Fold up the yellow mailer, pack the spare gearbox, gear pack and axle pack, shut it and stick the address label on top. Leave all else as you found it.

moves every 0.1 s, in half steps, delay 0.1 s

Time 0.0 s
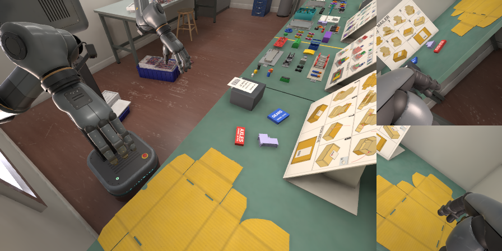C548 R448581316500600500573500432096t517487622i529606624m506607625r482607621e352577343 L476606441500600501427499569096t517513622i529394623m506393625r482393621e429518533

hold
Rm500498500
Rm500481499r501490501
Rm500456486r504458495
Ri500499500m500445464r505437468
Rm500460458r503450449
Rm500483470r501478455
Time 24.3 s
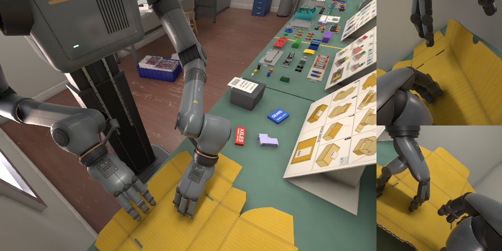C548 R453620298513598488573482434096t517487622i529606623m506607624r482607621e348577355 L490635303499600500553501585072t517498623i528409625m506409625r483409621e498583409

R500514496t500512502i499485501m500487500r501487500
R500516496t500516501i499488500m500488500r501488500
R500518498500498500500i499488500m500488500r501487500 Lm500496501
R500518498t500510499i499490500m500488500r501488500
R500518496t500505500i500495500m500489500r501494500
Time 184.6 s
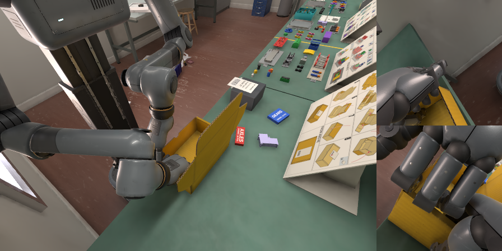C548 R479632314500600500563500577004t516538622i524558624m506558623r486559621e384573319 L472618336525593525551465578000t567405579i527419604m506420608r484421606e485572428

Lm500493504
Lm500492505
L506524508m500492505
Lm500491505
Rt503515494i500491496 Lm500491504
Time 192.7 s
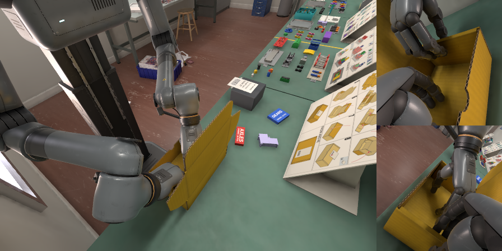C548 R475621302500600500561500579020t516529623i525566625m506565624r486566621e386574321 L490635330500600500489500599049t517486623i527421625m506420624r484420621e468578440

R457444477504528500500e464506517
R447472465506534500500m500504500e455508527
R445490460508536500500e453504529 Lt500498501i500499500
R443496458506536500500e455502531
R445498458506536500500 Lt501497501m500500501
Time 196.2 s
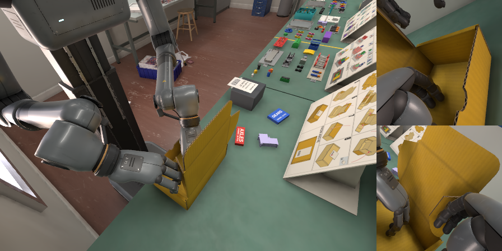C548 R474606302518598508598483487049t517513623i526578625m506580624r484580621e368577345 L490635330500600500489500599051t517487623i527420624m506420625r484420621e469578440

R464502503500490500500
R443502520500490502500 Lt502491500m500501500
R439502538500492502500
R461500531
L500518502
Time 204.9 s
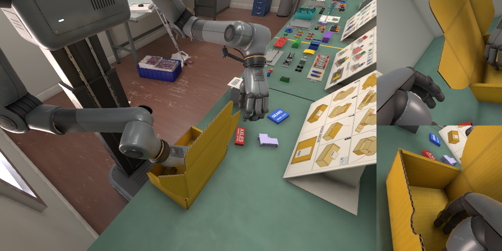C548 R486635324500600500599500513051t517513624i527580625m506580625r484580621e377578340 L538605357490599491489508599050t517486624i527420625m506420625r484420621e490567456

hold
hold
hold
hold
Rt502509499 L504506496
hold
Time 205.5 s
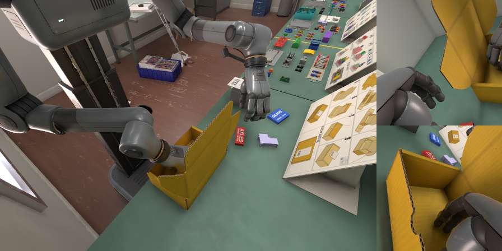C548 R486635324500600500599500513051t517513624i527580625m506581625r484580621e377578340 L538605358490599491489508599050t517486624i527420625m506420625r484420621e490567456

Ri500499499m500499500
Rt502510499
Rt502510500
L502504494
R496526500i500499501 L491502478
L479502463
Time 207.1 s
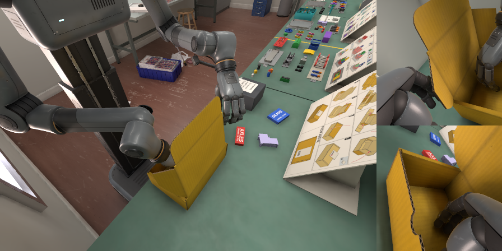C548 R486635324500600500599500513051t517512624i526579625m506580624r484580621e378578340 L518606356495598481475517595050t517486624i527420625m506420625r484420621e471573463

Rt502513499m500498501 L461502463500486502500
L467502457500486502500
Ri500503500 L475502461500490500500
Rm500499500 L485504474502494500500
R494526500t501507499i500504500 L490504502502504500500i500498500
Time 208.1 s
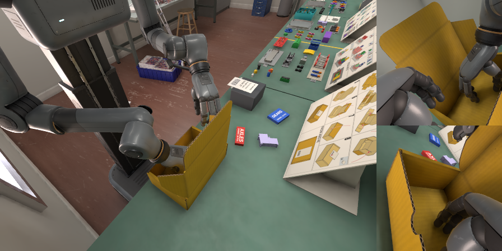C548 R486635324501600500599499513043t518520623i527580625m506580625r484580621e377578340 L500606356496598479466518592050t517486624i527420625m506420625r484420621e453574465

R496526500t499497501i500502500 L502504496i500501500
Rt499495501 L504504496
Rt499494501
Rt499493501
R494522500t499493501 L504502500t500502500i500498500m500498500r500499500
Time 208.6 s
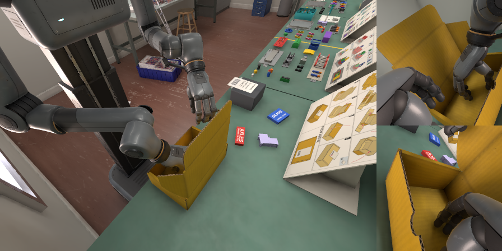C548 R486635324500600500599500513043t518520623i527580625m506579624r484580621e378578340 L498606358496598480467518593049t517486624i527420625m506420625r484420621e451573467

R494488500t499485501i501508500m500507500r499506500 L521498527t500507500i501493500m500493500r499493500
R494442500t498482500i501511499m500509500 L544490563t500513500i501487500m500488500r499488500
R500400500t499491500i501506500m500507500 L558480578500496500500t500515500i501486500m500486500r499486500
R498390504t500499500i500500501m500502500r500502500 L562470576500490500500t500510500
R488392500500504500500t501503500i500497500e502500498 L566456556502480502500
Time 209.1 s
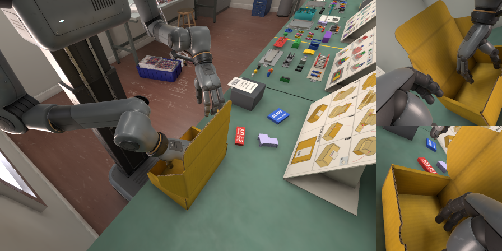C548 R486624324500600500599500513067t516504624i527589624m506587625r484585621e376578339 L506604368496598480466517592074t517498624i528408625m506408625r483408621e454569475

R478398489500508500500e498502504 L569446534506472502500
R463404479502514500500i500499500 L576450516506468502500
R449412473502518500500 L576466506506464502500
R439428462500522498500 L574488496506464500500
R431444448500524498500 L574508488506464500500
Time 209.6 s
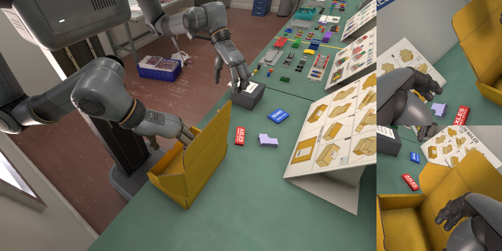C548 R478596321501600500600499503063t517507624i527586625m506586625r484586621e373578339 L526592378499599483443513581083t517503624i528404625m506404625r483404621e460570473

R430466432500522500500 L571532476506464500500
R434488420500522502500e466492509 L565552462506464500500
R436508414500522500500e468492513 L561566452506464500500
R440524414500520500500e470492511 L558572446506466500500
R442538420500520502500e474492513 L550568441506466500500
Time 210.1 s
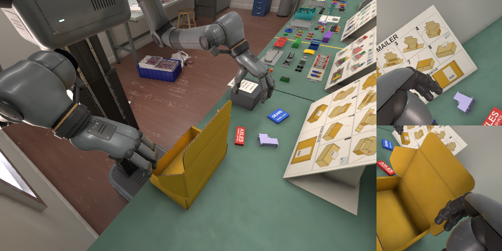C548 R459588302502600500598498481063t517507624i527586625m506586625r484586621e363576342 L546601371502599489418508557083t517503624i528404625m506404625r483404621e467576455

R444546424500524502500 L542562437506464500500e532500423
R451550449500530502500 L538554435506464500500e544492429
R463546481500534504500 L534544437506466500500e552484433
R478530499498524504500 L530532437506466500500e558478436
L528524443504466500500e558472438
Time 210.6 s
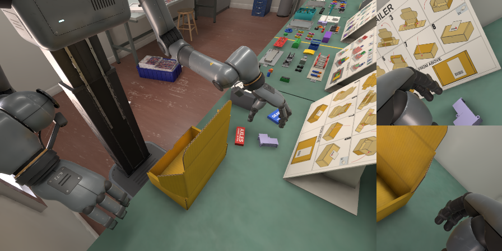C548 R445600286500600501590500457063t517507624i527586625m506586625r484586621e358574350 L558617354503600496404504527083t517503624i528404625m506403625r483404621e477575434

R500502502500502500500 L519514463502478500500e537478457
L506504484502492500500e514490482
hold
hold
hold
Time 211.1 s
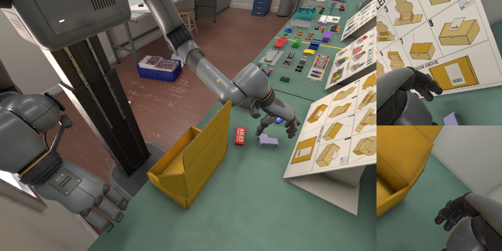C548 R444602286500600500588500453063t517507624i527586625m506586625r484586621e357574352 L562620346503600500401503511083t517503624i528404625m506403625r483404621e486571424

hold
L500500500
R500500502 L498498502
hold
L498498502
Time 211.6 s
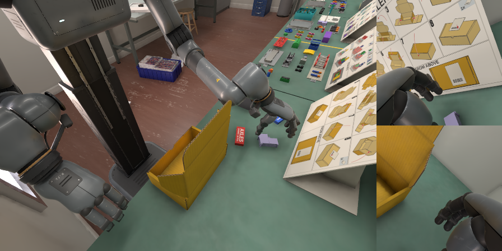C548 R444602286500600500588500453063t517507624i527586625m506586625r484586621e357574352 L562620346503600500401503511083t517503624i528404625m506403625r483404621e486571425

hold
L500500500
L500506502500502500500
L502530512500512500500
L505556520500522498500
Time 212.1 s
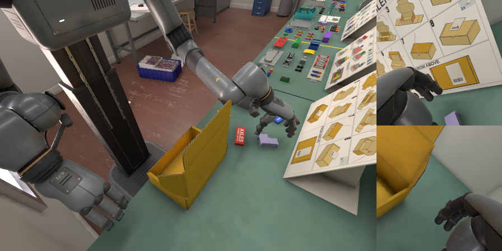C548 R444602286500600500588500453063t517507624i527586625m506586625r484586621e357574352 L562620347503600499401503511083t517503624i528404625m506403625r483404621e485571425

L504566516500518498500
L502560506500508500500
L500548500
L500532498
L500518500
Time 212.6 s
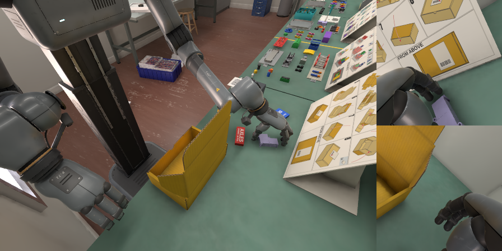C548 R444601287500600500588500453063t517507624i527586625m506586625r484586621e357574352 L562636350504600500403504523083t517503624i528404625m506403625r483404621e485572428

hold
hold
hold
L496508500500500498500t501497500i500502500m500503500r500502500
L496502498t501495500i500504500m500505500r500504500
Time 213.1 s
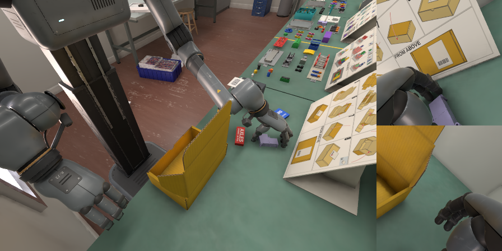C548 R444601287500600500588500453063t517507624i527586625m506586625r484586621e357574353 L563636349502600499403503523084t516504623i528404625m506403625r483404621e486572427

Lt501495500i500504500m500505500r500504500
Lt502494500i500504500m500505500r500504500
Lt502493501i500504500m500505500r500504500
L500502498t502492501i500504500m500505500r500504500
Lt501492501i500505500m500505500r500504500
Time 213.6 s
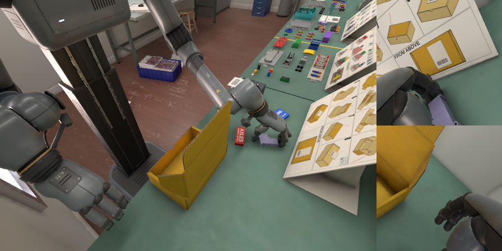C548 R444601287500600500588500453063t517507624i527586625m506586625r484586621e357574352 L562636349503600499403503524075t515502623i528410625m506411625r484409621e485572427

Li500505500m500505500r500505500
Li500505500m500505500r500505500
Li500505500m500505500r500505500
Li500505500m500505500r500505500
Li500505500m500505500r500505500
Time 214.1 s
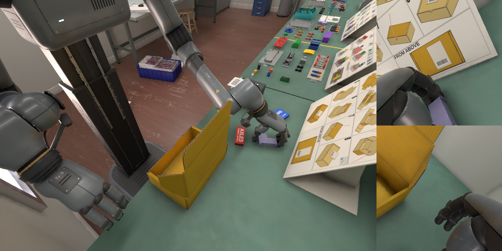C548 R444601287500600500588500453063t517507624i527586625m506586625r484586621e357574352 L562636349503600499403503524065t515500623i527417625m506419625r484417621e485572427

Lt502498500i500505500m500505500r500505500
L502498500i500505500m500505500r500505500
L500472500i500505500m500505500r500505500
L496440502t500496501i500501500m500501500r501506500
L480424509502506500500t500491501i500502500r500505500e499504532
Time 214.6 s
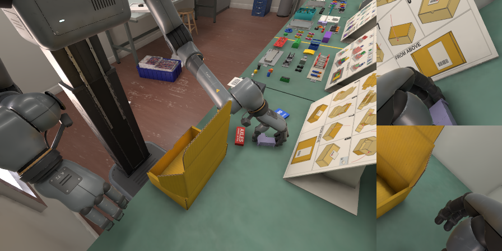C548 R444602286500600500588500453063t517507624i527586625m506586625r484586621e357574352 L562634349503600499403503524058t517500623i526424625m506425625r485424621e485572428

L460420517506512500500t500486501i500504499m500501499
L443422522508518502500t500485501i499507499m500504499
L433426528508520502500t500487500
L427430528508520502500i499508499m500505499
L425432528510520504500t501488500
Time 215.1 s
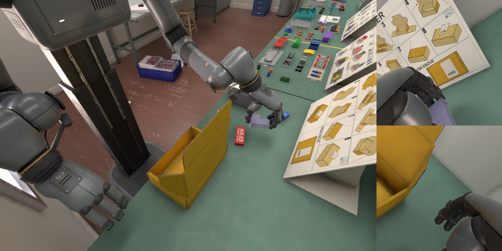C548 R444601287500600500588500453063t517507624i527586625m506586625r484586621e357574352 L550613354503600503406502535056t516497624i526423625m506424625r485429621e481574439

L419436530510522504500e485500542
L415442530508520502500e485500542
L411448528508520502500
L405454523506518502500
L402466515504516502500
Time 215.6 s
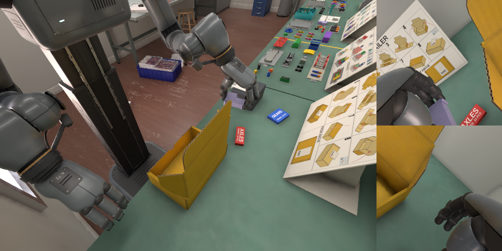C548 R444602287500600500588500453063t517507624i527586625m506586625r484586621e357574352 L528596362503599510415497552056t515497624i526423625m506424625r485429621e476575450

L398480505504514502500
L398494491502512502500
L401506473498510502500
L409518455496506500500
L418528440494502500500
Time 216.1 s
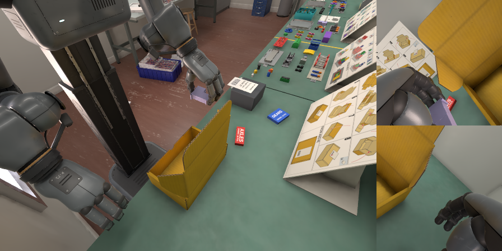C548 R444601287500600500588500453063t517507624i527586625m506586625r484586621e357574352 L501591361504599510422497563056t515497624i526423625m506424625r485429621e467576454

L430532428492500502500e483510458
L438536422492500502500e487508452
L448538419492498502500t502488500e506504444
L454538415490498502500e538498439
L464540411490498502500e542494435
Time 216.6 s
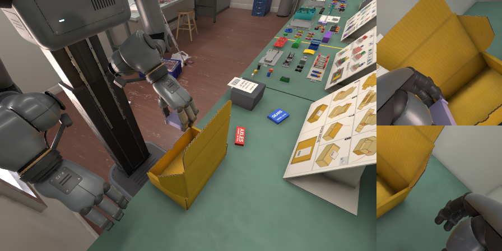C548 R444601287500600500588500453063t517507624i527586625m506586625r484586621e357574352 L482600342504600504422500563056t516497624i526423625m506424625r485429621e464579441

L480544413492496502500e518494434
L514548422494498502500e510492444
L542550439e515490458
L537532467e513494478
L516510490e506498494
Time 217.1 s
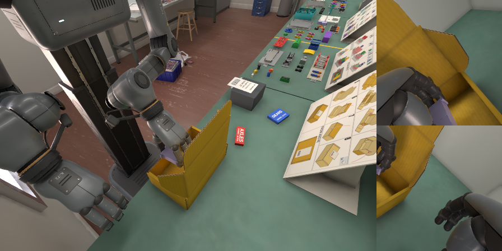C548 R444601286500600500588500453063t517507624i527586625m506586625r484586621e357574352 L481613320503600498421504561056t516497624i526423625m506424625r485429621e470577425

hold
hold
hold
hold
L508538498
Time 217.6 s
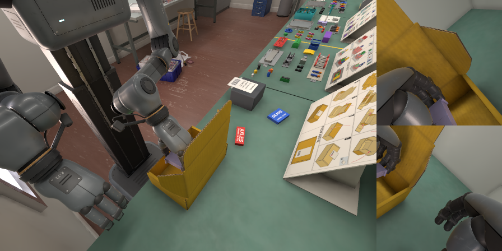C548 R444601287500600500588500453063t517507624i527586625m506586625r484586621e357574352 L483614318503600498421504561056t516497624i526423625m506424625r485429621e471576424

L512574496
L508580498
L502574498
L500556500
L500538500
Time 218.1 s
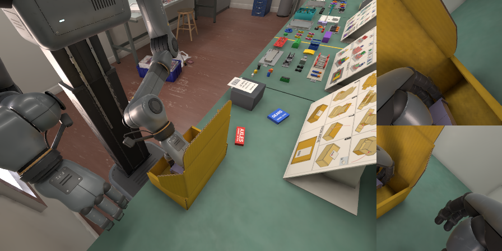C548 R444601287500600500588500453063t517507624i527586625m506586625r484586621e357574352 L484631318503600498421503561056t516497624i526423625m506424625r485429621e470576424

L500518500
hold
L500506502
hold
Lt501490500i500505499m500504499
Lt501497501i500502500m500501500
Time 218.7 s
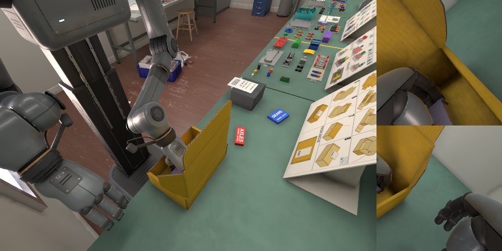C548 R444602287500600500588500453063t517507624i527586625m506586625r484586621e357574352 L484635318502600498421503561056t516497623i526424625m506424625r485429621e470576423

Lt500501500i500499500m500499500
Lt500501500i500499500m500499500r500498500
Lt500502500i500498500m500498500r500497500
Lt500503500i500498500m500498500r500496500
Lt501507500i501493500m500493500r499493500
Lt501512500i501486500m500484500r499486500
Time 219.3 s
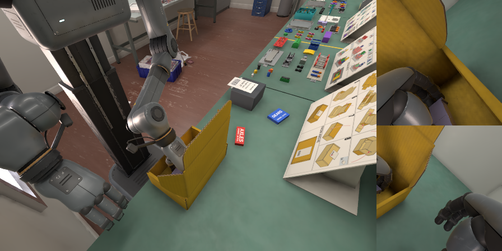C548 R444601287500600500588500453063t517507624i527586625m506586625r484586621e357574352 L485635317502600498421503561060t515498623i527420625m506421625r485426621e470576423

Lt502512499m500486500r498482500
Lt502509499
Lt501499500
Lt500493501
L502496502t500492501m500499500
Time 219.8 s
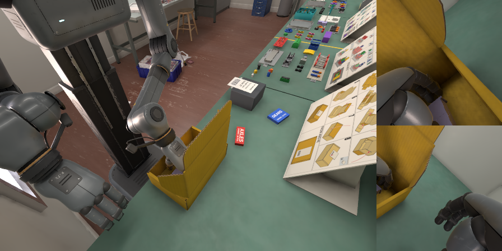C548 R444601287500600500588500453063t517507624i527586625m506586625r484586621e357574352 L484635318503600498421504561086t517510623i528407625m506407625r483407621e470576423

L500456502t500492501e510498506
L498412504t500496501i500501500e512498508
L490394508t500491501i500505500m500503499e510500508
L480400517t499499500i500500499m500500499e524496507
L461420539t500497500i500501500m500501500e517498520
